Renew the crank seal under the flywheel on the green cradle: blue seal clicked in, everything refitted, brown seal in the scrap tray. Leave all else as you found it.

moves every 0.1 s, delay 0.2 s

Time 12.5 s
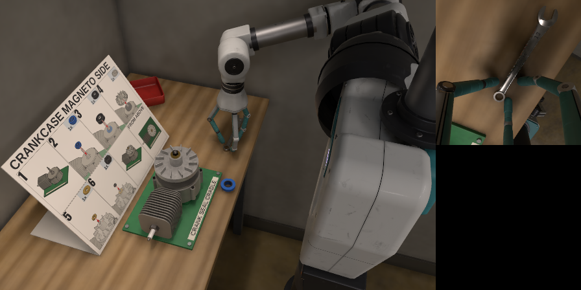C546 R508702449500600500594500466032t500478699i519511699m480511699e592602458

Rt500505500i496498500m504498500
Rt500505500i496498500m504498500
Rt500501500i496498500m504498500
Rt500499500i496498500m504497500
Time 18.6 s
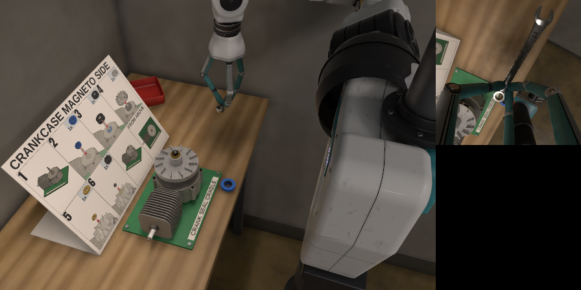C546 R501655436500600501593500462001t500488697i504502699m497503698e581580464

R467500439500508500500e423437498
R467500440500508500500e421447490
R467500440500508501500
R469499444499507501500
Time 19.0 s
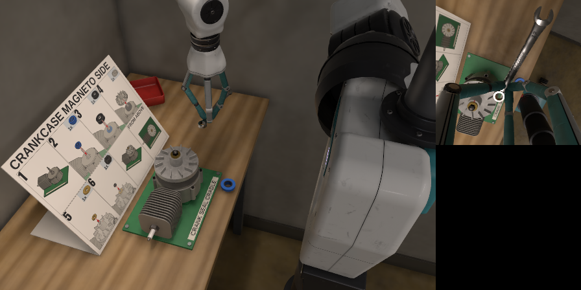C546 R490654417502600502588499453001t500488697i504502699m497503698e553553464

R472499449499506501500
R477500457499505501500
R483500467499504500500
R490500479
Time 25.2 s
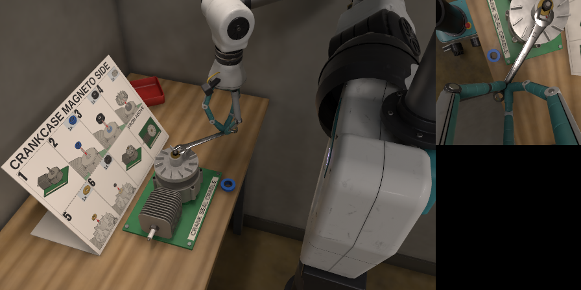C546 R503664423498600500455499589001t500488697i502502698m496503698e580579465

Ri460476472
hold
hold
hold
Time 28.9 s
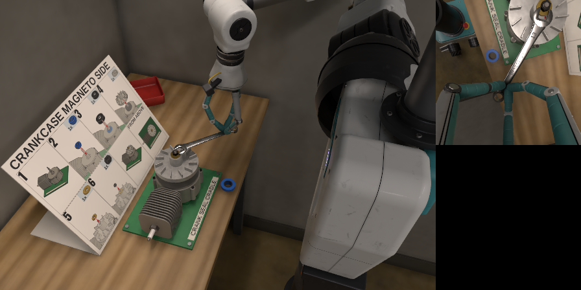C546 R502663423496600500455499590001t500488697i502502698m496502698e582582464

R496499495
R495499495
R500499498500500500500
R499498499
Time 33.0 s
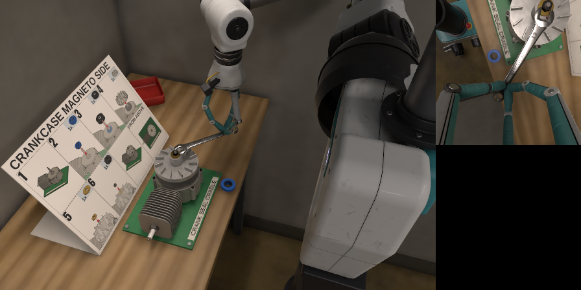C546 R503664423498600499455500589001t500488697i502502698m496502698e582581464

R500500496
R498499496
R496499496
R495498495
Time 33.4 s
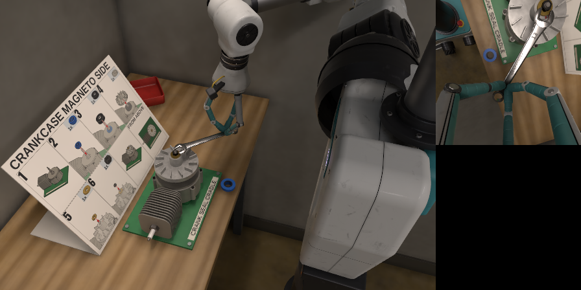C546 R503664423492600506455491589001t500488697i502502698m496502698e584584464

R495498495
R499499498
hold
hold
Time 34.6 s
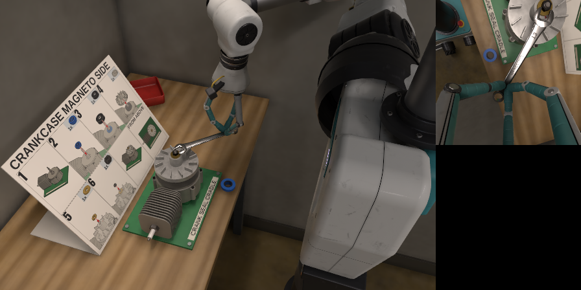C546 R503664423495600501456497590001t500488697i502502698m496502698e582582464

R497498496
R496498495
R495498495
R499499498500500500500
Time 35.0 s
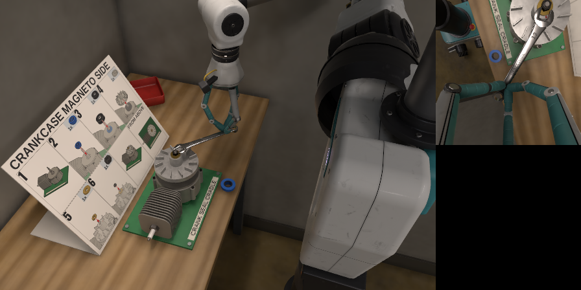C546 R502663423501600496455504589001t500488697i502502698m496502698e580579465

R499498498
hold
R499498498
hold
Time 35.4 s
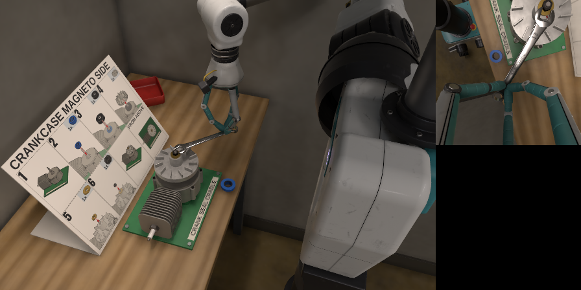C546 R502663423501600496455504589001t500488697i502502698m496502698e579578465

hold
R500498499500501502500
R501498500
R502499500502500503500
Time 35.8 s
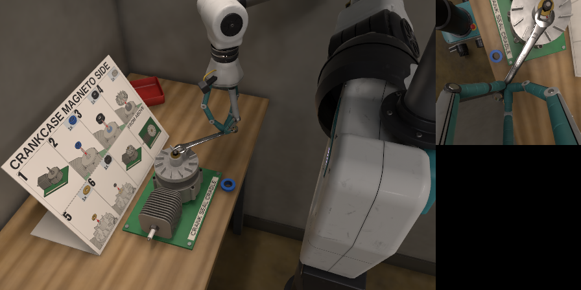C546 R502663423501600496455504589001t500488697i502502698m496502698e580579465

R502500499503499504500
R501500499503498504500
hold
hold
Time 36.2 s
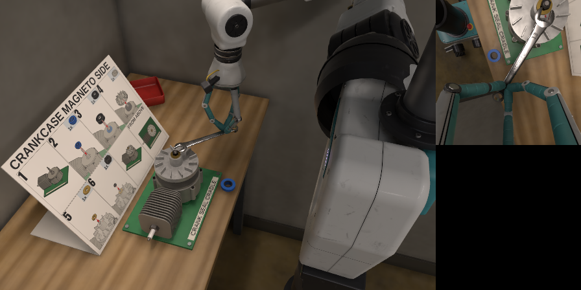C546 R503663424497600498454500589001t500488697i502502698m496502698e584584464

hold
R500499497
hold
R500499497500500499500
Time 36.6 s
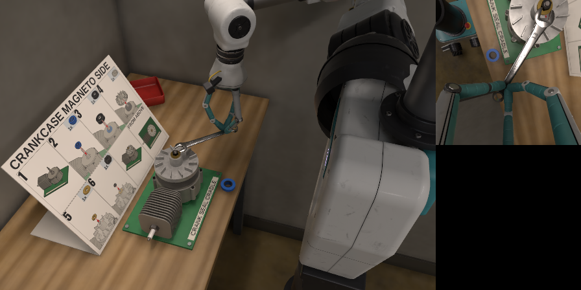C546 R503664424496600499454499589001t500488697i502502698m496502698e584585463

R500499497
hold
hold
hold
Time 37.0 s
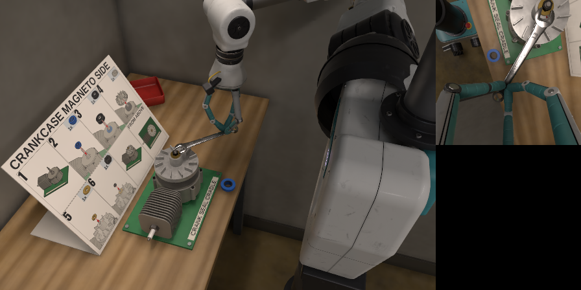C546 R503664423497600499454500589001t500488697i502502698m496502698e583583464

R499499498
R498499497
R496499495
R496499494
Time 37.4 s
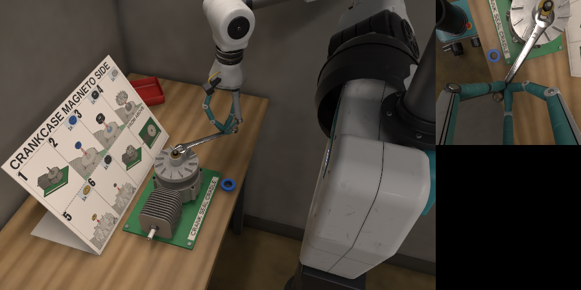C546 R502664423497600499454500589001t500488697i502502698m496502698e583583464

R495498494
R495498494
R495499494
R494499494
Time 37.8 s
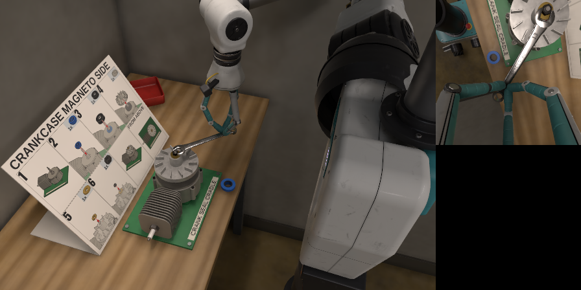C546 R501664422497600499454500589001t500488697i502502698m496502698e580579465

R495499494
hold
hold
hold
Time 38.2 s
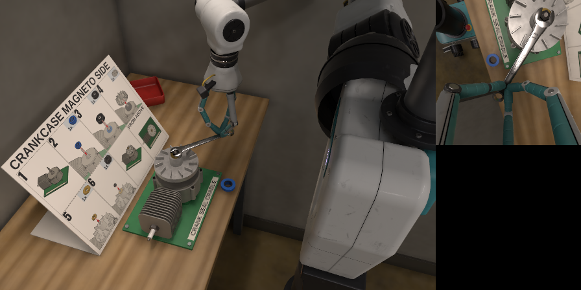C546 R500664421498600499454500589001t500488697i502502698m496502698e576575466

R497499500500498501500
R496500503500495501500
R494500506500494501500
R492500508500495501500t500532486
R490500509500494501500
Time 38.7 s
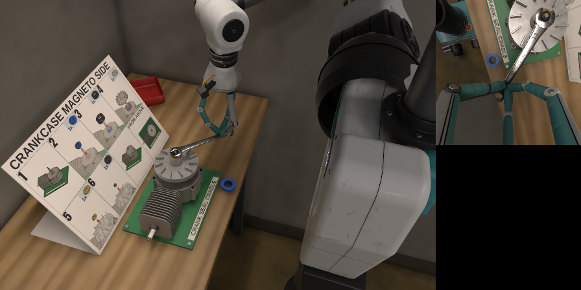C546 R499664421497600498451500587001t500488697i502502698m496502699e577575466

R488499511501492501500
R485498513501489501500
R483498515501485501500
R480498516501481502500
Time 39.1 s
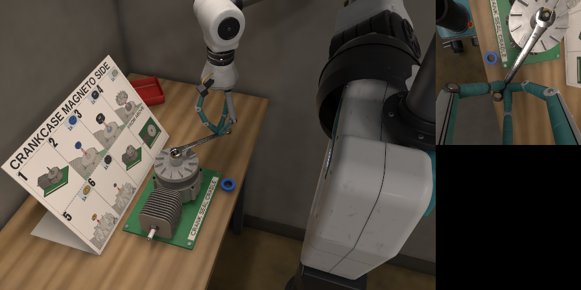C546 R498665424498600497444501583001t500487697i502501699m496501699e575574466

R478497516501478502500
R476497516501476502500
R475497514501475502500
R476498511501477502500
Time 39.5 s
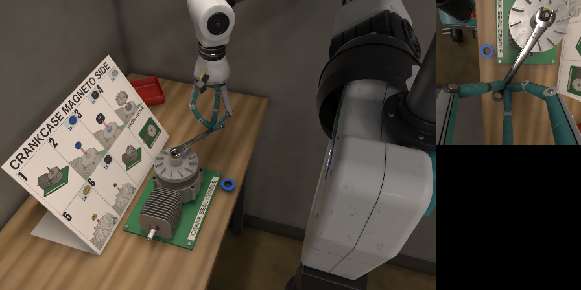C546 R493664429499600496427502568001t500487697i502502699m496502699e571569466

R478498508501479502500e484490500
R482497505501483501500e486493500
R486497503501487501500e490497500
hold
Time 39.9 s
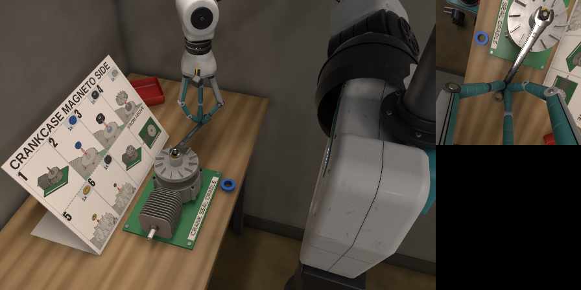C546 R485664433499600497411500546001t500487697i502502698m496502699e563564466

R498497498500498501500
R503497497500502501500
R505497496500504501500
hold
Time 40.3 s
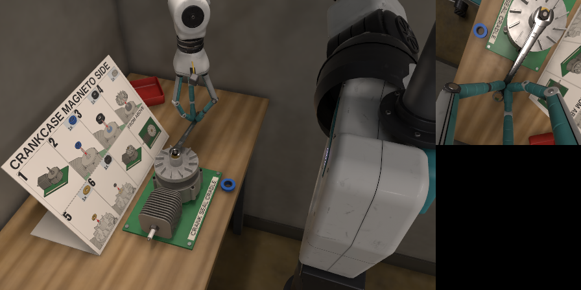C546 R482664434499600497408500538001t500487697i502502698m496502699e562563466

hold
hold
hold
R501498499
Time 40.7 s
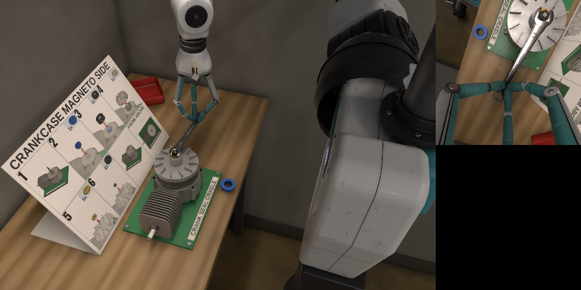C546 R483664434498600497409499541001t500487697i502502698m496502699e563564466

R501498500
R501498503500501500500
R501499505
R502499506
R502499507
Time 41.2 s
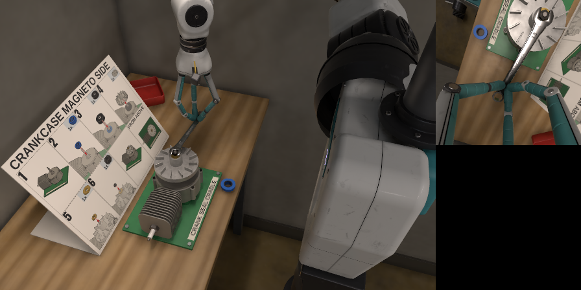C546 R483664435498600497409499542001t500487697i502502698m496502698e564564466

R502498508
R502498509
R503497510
R503495511
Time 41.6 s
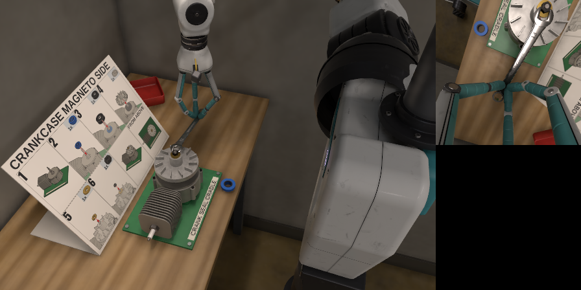C546 R484664438498600497409499542001t500487697i502502698m496502699e566566466

R503487509
R502479505500501500500
R505475502500506500500
R508477501500512499500
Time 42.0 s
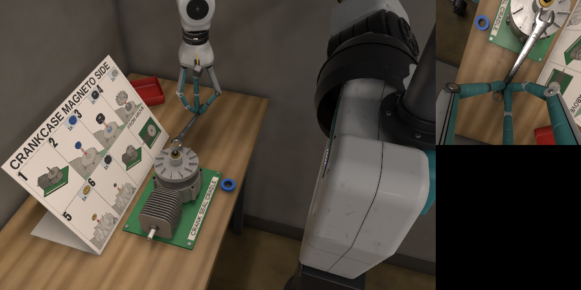C546 R485661442498600497409499542001t500487697i502502698m496502698e570568466

R509483501500521499500
R508490501500529499500
R507495500500534499500
R507497500500536499500
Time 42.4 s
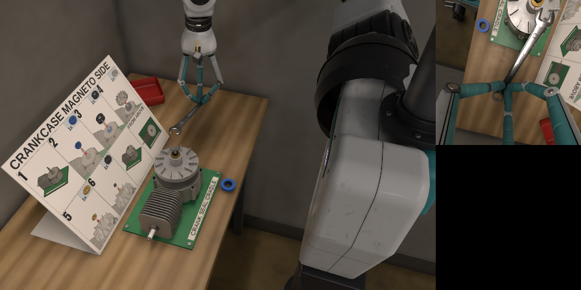C546 R487654443498600497420500561001t500487697i502502698m496502698e574571466

R508497500500537499500
R509498501500537499500
R509499501500537499500
R510499501500537499500
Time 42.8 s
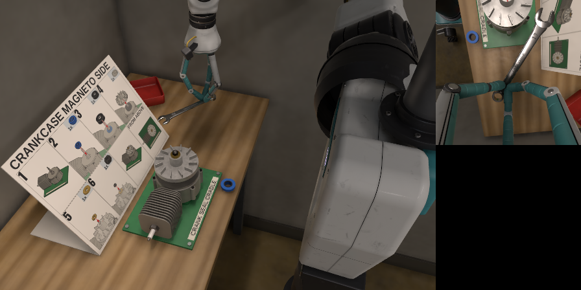C546 R489654443498600498449501586001t500487697i502502698m496502698e577574465

R510499501500537499500
R510499501500537499500
R509499501501537499500
R509499501501537499500
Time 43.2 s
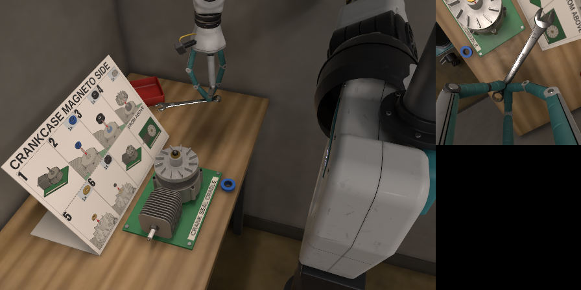C546 R493654444499600498491501600001t500487697i502502698m496502698e581579465

R509500501501537500500
R509500501500537500500e512517496
R509500501500537500500e511516495
R509501501500537499500
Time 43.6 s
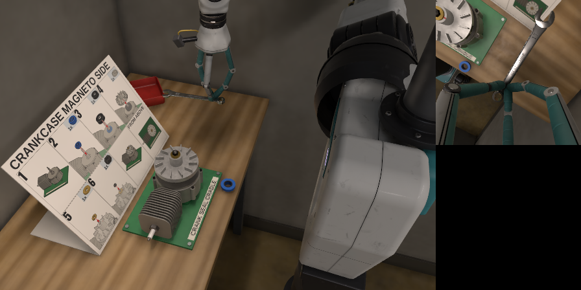C546 R496654445499600500534501594001t500487697i502502698m496502698e584584464

R508501501501537499500
R508502500501537499500
R508502500501537499500
R508502500501536500500
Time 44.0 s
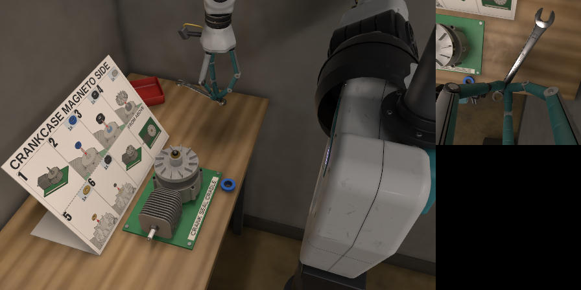C546 R499655446500600500572500570001t500487697i502502698m496502698e586587463

R508502500500536500500e510514495
R508503501500537500500e510513495
R507504501501537500500e509513495
R507504501501537500500
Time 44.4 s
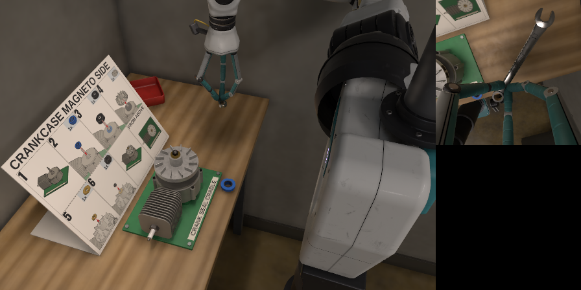C546 R502657447500600500596500528001t500487697i502502698m496502698e589591461

R507504500501537500500
R508507500500536499500
R510518501500529499500
R512532503501521500500
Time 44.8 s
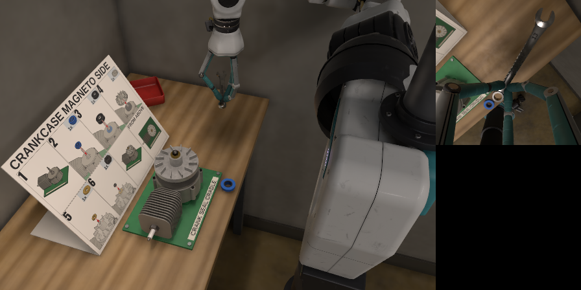C546 R504659448500600500599500489001t500487697i502502698m496502698e591596460

R511547502501512500500
R508558500e512515491
R503563499
R501563499
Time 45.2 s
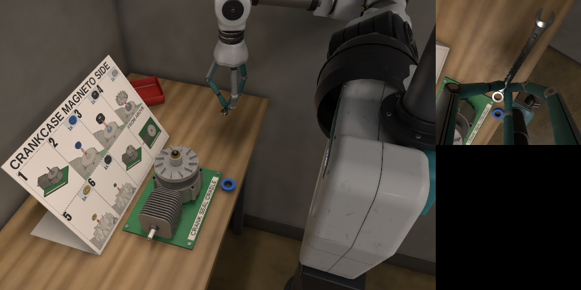C546 R507671449501600500594499466001t500487697i502502698m496502698e595602457

R500557498
R500548498
R500536498
R500525498
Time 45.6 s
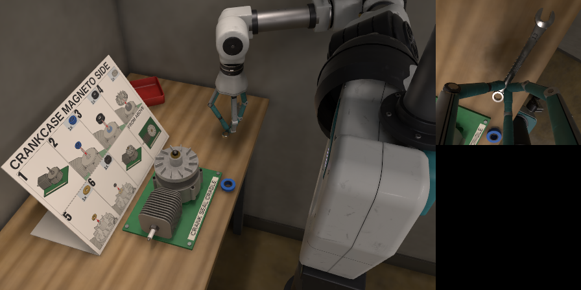C546 R508694449502600501594498465001t500487697i502502698m496502698e593602458

R500514499
R500506499500500501500t500532486i460476473m541477473
Rt500523491i472483482m530483482
R500499498t500506498i496497495m506497495
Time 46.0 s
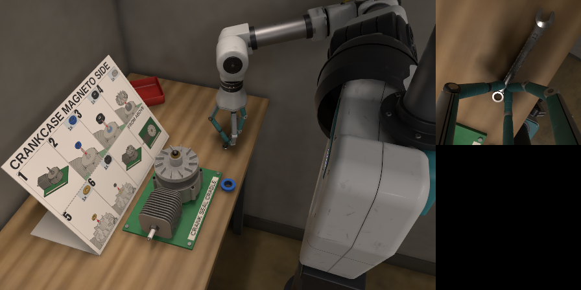C546 R508701449501600501594499465001t500487697i502502698m496502699e592604457

Rt500494502i513507500m489507500
Rt500492502i515508501m487508501
Rt500490503
hold
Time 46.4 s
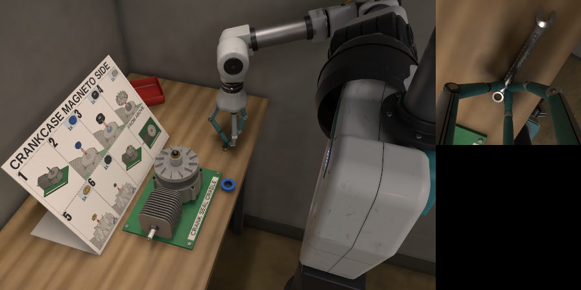C546 R508701449501600501594500465009t500487697i508505697m492505697e593604457

Rt500499501
Rt500501500
hold
hold
Rt500501500
hold
R500499500
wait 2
